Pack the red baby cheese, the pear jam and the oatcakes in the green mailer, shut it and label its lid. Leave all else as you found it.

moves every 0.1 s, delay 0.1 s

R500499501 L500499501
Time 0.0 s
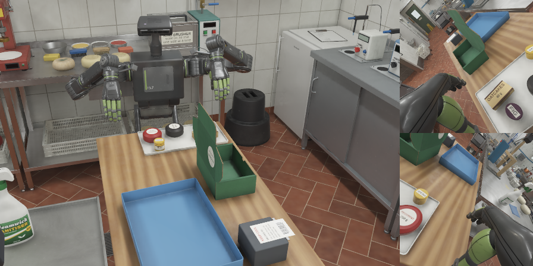C530 R416694635500600501516501401096t515488623i521606624m504606625r487607622l472604602e359689690 L522680659501600500483500599096t515512623i521394624m504394625r487393622l472396602e561672733

R500497501 L500497501
R500493501e500495500 L500493501e500495500
R499488501e500489500 L499488501e500489500
R499483501e500484500 L499483501e500484500
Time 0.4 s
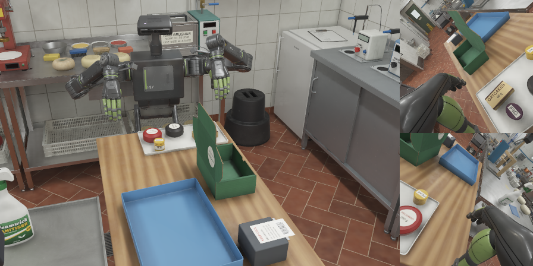C530 R417692635500600501516501401096t515488623i521606624m504606625r487607622l472604602e359688690 L522678659501600500483500599096t515512623i521394624m504394625r487393622l472396602e561671733

R500478501e501480500 L500478501e499481499
R500474501e502477499 L500474501e498478499
R500476501e501479499 L500476501e499479499
R500478501e500480500 L500478502e500480499
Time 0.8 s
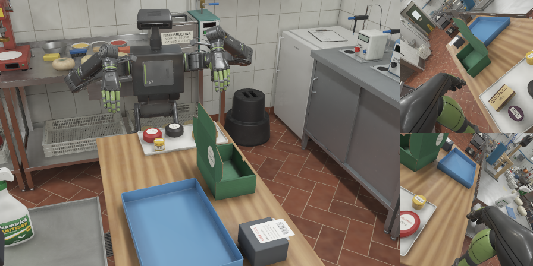C530 R416682635500600501516501401096t515488623i521606624m504606625r487607622l472604602e359679690 L522668659501600500483500599096t515512623i521394624m504394625r487393622l472396602e561662733

R500479501e500480500 L500479501e500480500
R499479502e500480500 L500479501e500480500
R499479502e500480500 L500478501e500480500
R500479501e500480500 L499479501e500480500
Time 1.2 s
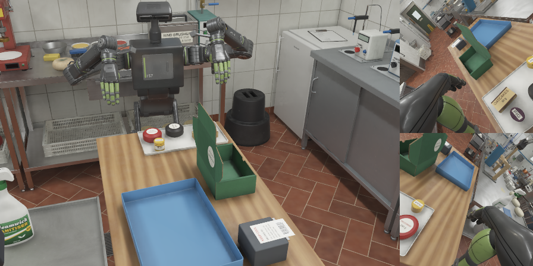C530 R416673635500600501516501401096t515488623i521606624m504606625r487607622l472604602e360670690 L522659659501600500483500599096t515512623i521394624m504394625r487393622l472396602e561653733

R500479501e501480500 L499480501e500480499
R500478501e500480500 L500479502e500480500
R500480501e500481500 L500479502e500481500
R500480501e500482500 L500480501e500481499
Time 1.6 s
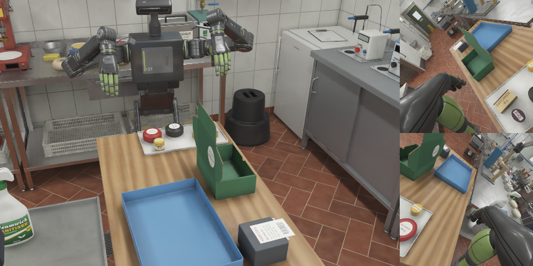C530 R416664635500600501516501401096t515488623i521606624m504606625r487607622l472604602e359661690 L522650659501600500483500599096t515512623i521394624m504394625r487393622l472396602e561644733

R499478501e501480500 L500478501e499479499
R499480501e500481500 L499480501e500481499
R500479502e500480500 L499479502e500480499
R500476501e501478500 L500476501e500478499
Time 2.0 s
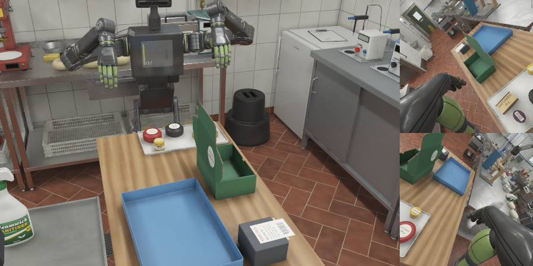C530 R416656635500600501516501401096t515488623i521606624m504606625r487607622l472604602e359653690 L522642659501600501483500599096t515512623i521394624m504394625r487393622l472396602e561635733

R500476501e501478500 L500476501e499478499
R500479502e500480500 L500479502e500480500
R500484502e499483500 L500484502e501483500
R499489501e499488500 L500489501e502487500
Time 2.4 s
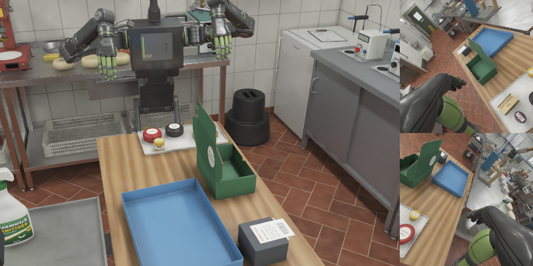C530 R417646635500600501516501401096t515488623i521606624m504606625r487607622l472604602e359643690 L522632659501600500483500599096t515512623i521394624m504394625r487393622l472396602e561625733

L499495501
hold
hold
hold
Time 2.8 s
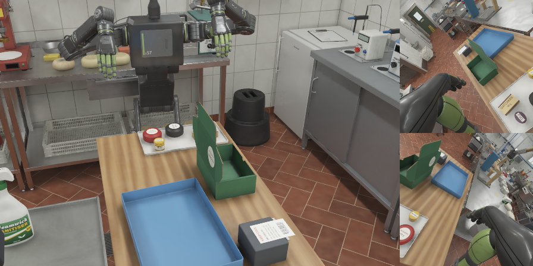C530 R416645634500600501516501401096t515488623i521606624m504606625r487607622l472604602e359640690 L522631659501600501483500599096t515512623i521394624m504394625r487393622l472396602e562622733

hold
hold
R501499501
R502499502500501498500
R504500502501501496500
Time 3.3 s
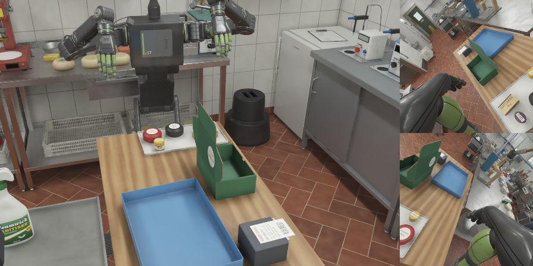C530 R416645634500600501516501401096t515488623i521606624m504606625r487607622l472604602e359640690 L522631659501600500483500599096t515512623i521394624m504394625r487393622l472396602e562622733

R506500502502502493500e500500500
R509500502503503491500e500498500
R511500503505503489500e500499500
R514501504506504487500e498500501
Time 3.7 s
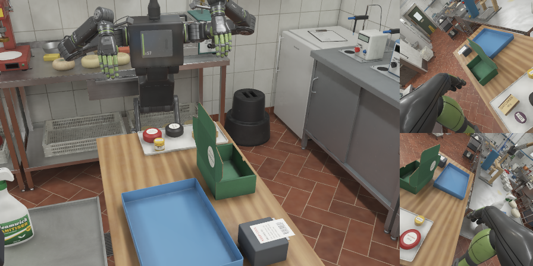C530 R420645635510599504513503401096t515488623i521606624m504606625r487607622l472604602e358640690 L522631659501600500483500599096t515512623i521394624m504394625r487393622l472396602e561622733

R516501504507505485500e498501501
R518499505508506482500e498502501
R520498506510508480500e498503501
R520495506513509479500e498501501
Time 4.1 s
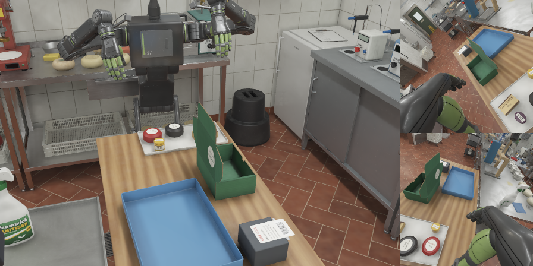C530 R428646637533594513507511401096t515488623i521606624m504606625r487607622l472604602e357640691 L522631659501600500483500599096t515512623i521394624m504394625r487393622l472396602e561622733

R521493506515510477500e498502501
R521492506517511475500e496502502
R520489506520512473500e497502501
R519484505523514472500e496502502
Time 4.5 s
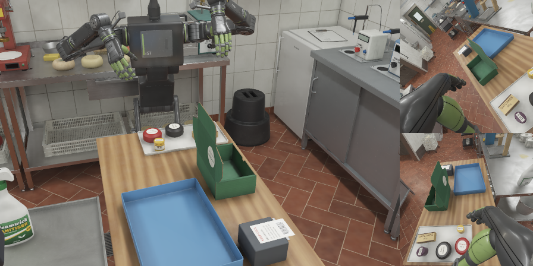C530 R439643639565572524499532405096t515488623i521606624m504606625r487607622l472604602e356641692 L522631659501600500483500599096t515512623i521394624m504394625r487393622l472396602e561622733

R518482503527515472500e498502501
R516478501530515471500e498501501
R514475499533515469500e496500502
R511473496537515469500e498502501
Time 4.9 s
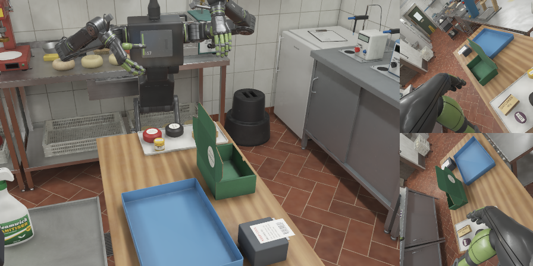C530 R448633640593526526502567426096t515488623i521606624m504606625r487607622l472604602e354642693 L522631659501600500483500599096t515512623i521394624m504394625r487393622l472396602e561622733

R507471493540515469500e497503502
R504472490544514468500e498502501 Le499501499
R499471485547513468500e499502501
R495475480550512467500e498501501
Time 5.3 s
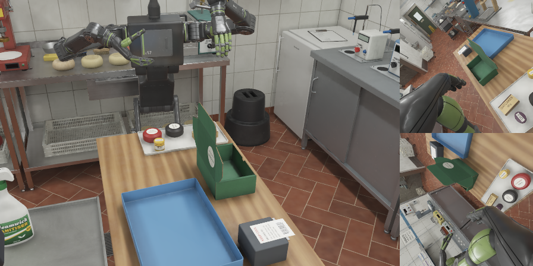C530 R452619635595470501529592473096t515488623i521606624m504606625r487607622l472604602e352642694 L522630659501600500483500599096t515512623i521394624m504394625r487393622l472396602e562622733

R491478477552511467500e498501501 Le500496500
R486483473554509466500e499501501 Le500498501
R482492469556508466500e498504502
R478495467556507465500e498502502
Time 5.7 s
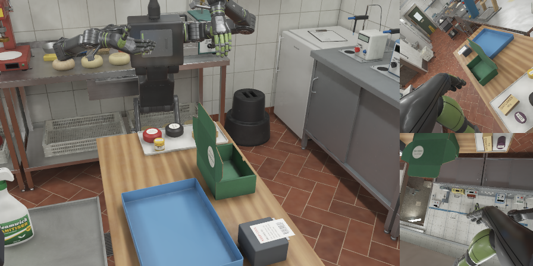C530 R447609622568447449572563531096t515488623i521606624m504606625r487607622l472604602e351643694 L522631659501600500483500599096t515512623i521394624m504394625r487393622l472396602e562622733

R476503466556506463500e498502502
R474510466556505462500e498502502
R474516468556505461500e500503499
R474521471554505460500
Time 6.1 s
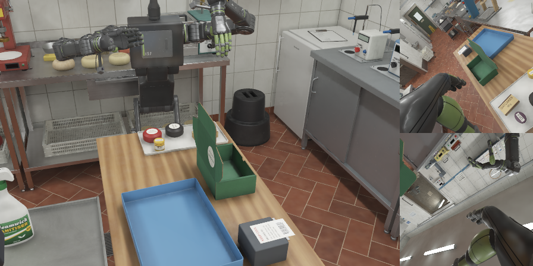C530 R435612605538482409589479542096t515488623i521606624m504606625r487607622l472604602e350643695 L522630659501600500483500599096t515512623i521394624m504394625r487393622l472396602e561622733

R473525473553506459500
R470531474552509458500
R461531474548515460500
R446534474542522467500
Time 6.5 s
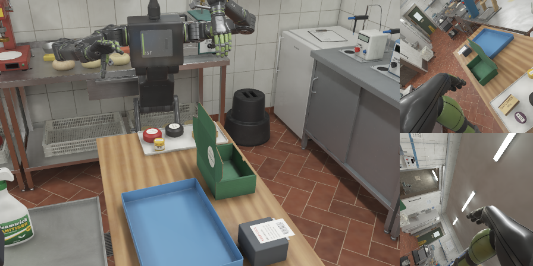C530 R423626592534536413554417487096t515488623i521606624m504606625r487607622l472604602e349643696 L522631659501600500483500599096t515512623i521394624m504394625r487393622l472396602e562621733

R430532478533527477500
R419530484526529487500
R412528493522530495500
R412526502520528498500
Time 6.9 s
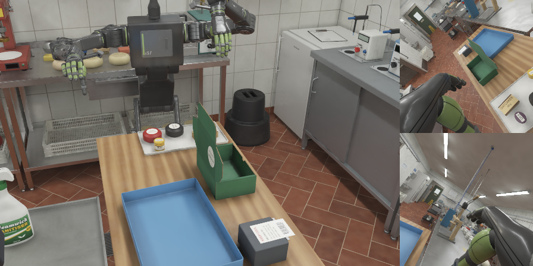C530 R393642583524567430505427432096t515488623i521606624m504606625r487607622l472604602e345643699 L522631659501600500483500599096t515512623i521394624m504394625r487393622l472396602e562621733

R418525511519526499500
R425524518519524499500
R432523523519522499500
R440522527518520498500
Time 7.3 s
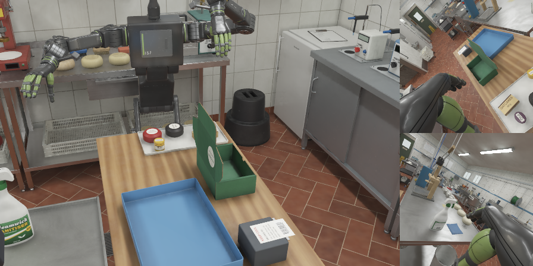C530 R356655587501585448472451418096t515488623i521606624m504606625r487607622l472604602e339642704 L522630659501600500483500599096t515512623i521394624m504394625r487393622l472396602e562621733

R448520530517518497500
R455517532516516497500
R462515531514513497500
R468513530513512497500
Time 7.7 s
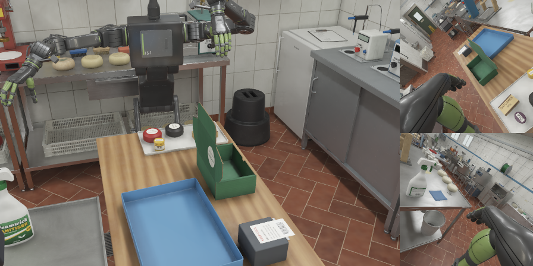C530 R331665601494596473447474419096t515488623i521606624m504606625r487607622l472604602e335642708 L522630659501600500483500599096t515512623i521394624m504394625r487393622l472396602e562621733

R474511528512511497500
R480508525510509497500
R484506522509507497500
R488504518507505497500
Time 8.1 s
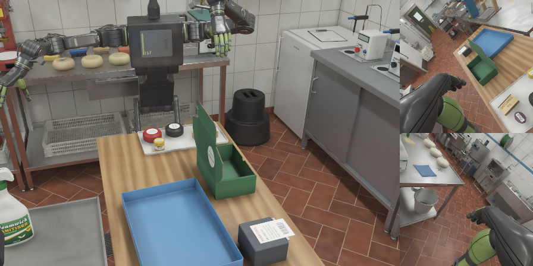C530 R319671613497600491433491426096t515488623i521606624m504606625r487607622l472604602e332642711 L522630659501600500483500599096t515512623i521394624m504394625r487393622l472396602e562621733

R492503514505504498500
R495502510503503499500
R498500506
hold
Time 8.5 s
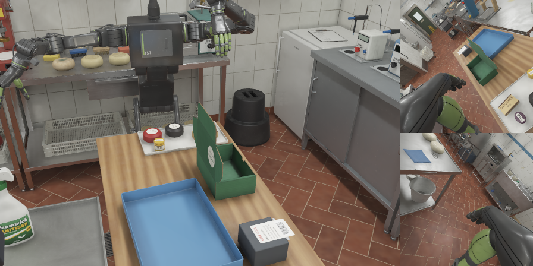C530 R315673620500600499428500430096t515488623i521606624m504606625r487607622l472604602e331642712 L522630659501600500483500599096t515512623i521394624m504394625r487393622l472396602e562621733

hold
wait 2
R501498502
R502497503
hold
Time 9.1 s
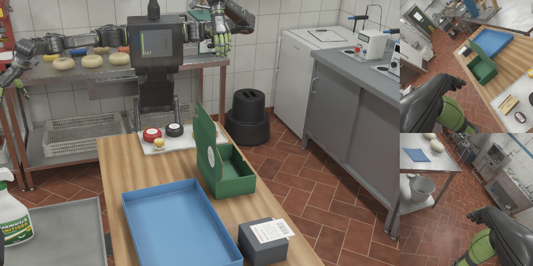C530 R314673620500600500428500430096t515488623i521606624m504606625r487607622l472604602e331642713 L522630659501600500483500599096t515512623i521394624m504394625r487393622l472396602e562621733

R501497502
hold
hold
hold
B501504498
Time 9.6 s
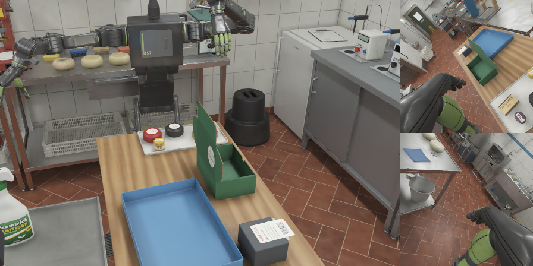C530 R315673620500600500428500430096t515488623i521606624m504606625r487607622l472604602e331642713 L522630659501600500483500599096t515512623i521394624m504394625r487393622l472396602e562621733

B502511495
B503519492
B504526489
B506533486
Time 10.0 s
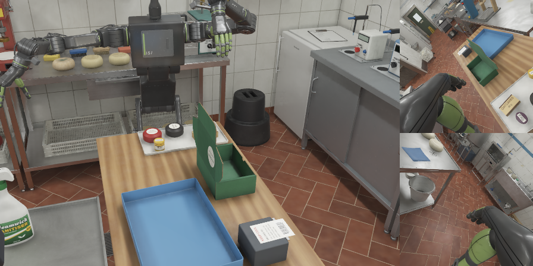C530 R316673622500600500427500432096t515488623i521606624m504606625r487607622l472604602e334642715 L524630658501600500484500599096t515512623i521394624m504394625r487393622l472396602e566622732

B508539484
B509545481
B510551478
B511556476
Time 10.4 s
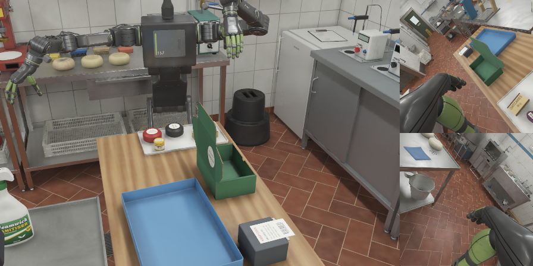C530 R326673628500600500424500435096t515488623i521606624m504606625r487607622l472604602e349642720 L536630654501600500489500599096t515512623i521394624m504394625r487393622l472396602e580622726

B511559475
B512563473
B513566472
B513567471
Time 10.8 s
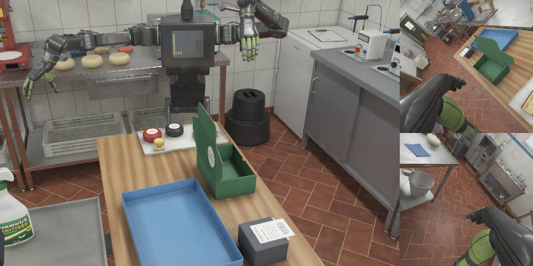C530 R341673637500600500419500441096t515488623i521606624m504606625r487607622l472604602e371642727 L552630646501600500497500600096t515512623i521394624m504394625r487393622l472396602e602622714

L502500500 B513567471
B513568471
B513568471
B513565472
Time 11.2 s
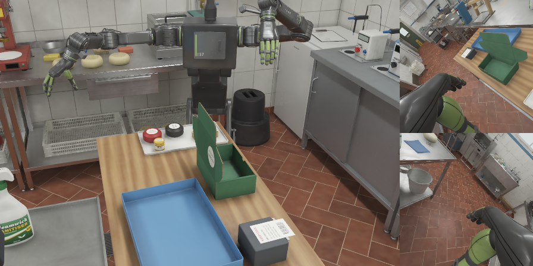C530 R360673646500600500414500449096t515488623i521606624m504606625r487607622l472604602e397642732 L570631636501600500506500600096t515512623i521394624m504394625r487393622l472396602e626622699

B513562473
B512559474
B511556476
B510551478
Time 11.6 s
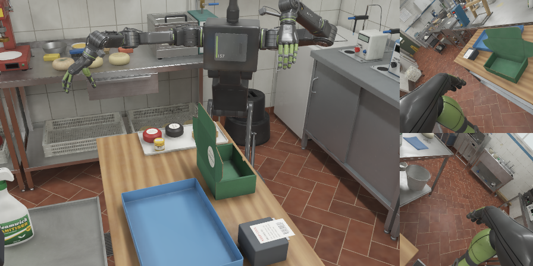C530 R377672653500600500410500456096t515488623i521606624m504606625r487607622l472604602e421642736 L586631625501600500515500599096t515512623i521394624m504394625r487393622l472396602e647621683

B508545481
B507539483
B506533486
B505526489
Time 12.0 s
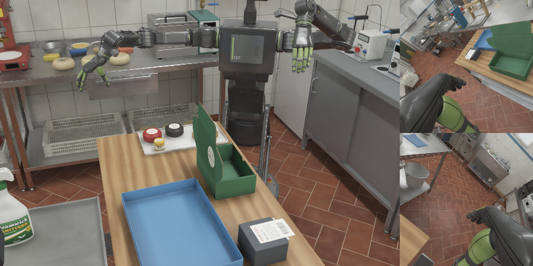C530 R391672656499600500408499462096t515488623i521606624m504606625r487607622l472604602e439642737 L598631616501600500521500598096t515512623i521394624m504394625r487393622l472396602e661621671

B503519492
B502511495
B501505498
B502504498
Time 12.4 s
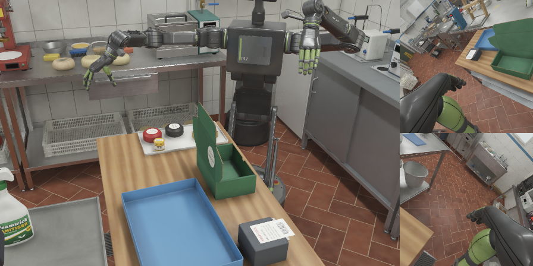C530 R397672658499600500407499464096t515488623i521606624m504606625r487607622l472604602e447642737 L603631611501600500523500597096t515512623i521394624m504394625r487393622l472396602e667621665

B505510495
B509518491
R506497497501500500500 B513526487
B516532484
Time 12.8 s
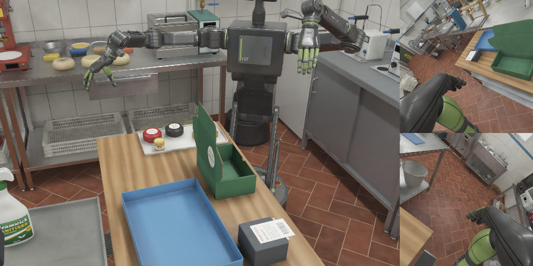C530 R397673659500600499406500466096t515488623i521606624m504606625r487607622l472604602e451642736 L602630609501600500525500597096t515512623i521394624m504394625r487393622l472396602e670622660

R504497499 B520538481
B523543478
B525548476
B526552474
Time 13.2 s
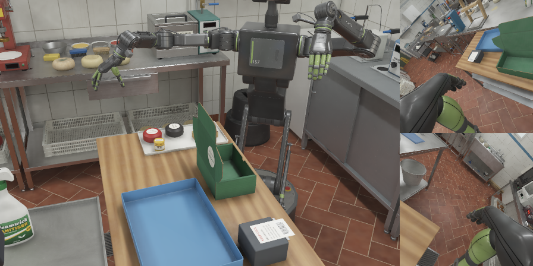C530 R407672656500600500404500471096t515488623i521606624m504606625r487607622l472604602e464642730 L609631595501600500530500595096t515512623i521394624m504394625r487393622l472396602e678622643

B529555472
B531558470
B532560469
B532561469
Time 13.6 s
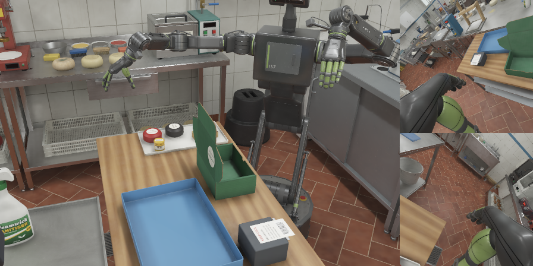C530 R419673653500600500402500480096t515488623i521606624m504606625r487607622l472604602e483642722 L615630575501600500538500592096t515512623i521394624m504394625r487393622l472396602e689622617

B532562469
B532561469
B532560469
B531558470
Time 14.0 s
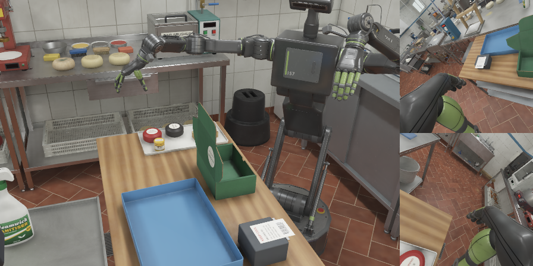C530 R433673648500600500401500489096t515488623i521606624m504606625r487607622l472604602e503642711 L621631552501600500547500588096t515512623i521394624m504394625r487393622l472396602e698621587

B529555472
B526551475
B524546477
B522541479
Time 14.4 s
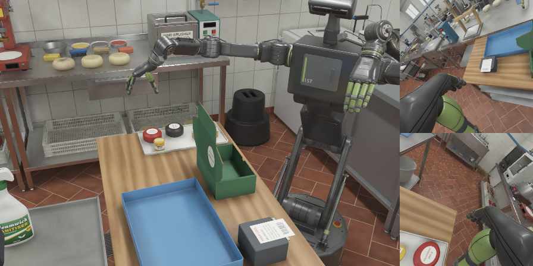C530 R446673642500600500400500498096t515488623i521606624m504606625r487607622l472604602e520642699 L624631530501600500554500584096t515512623i521394624m504394625r487393622l472396602e703621558

B519536481
B515530484
B512524488
B508517492
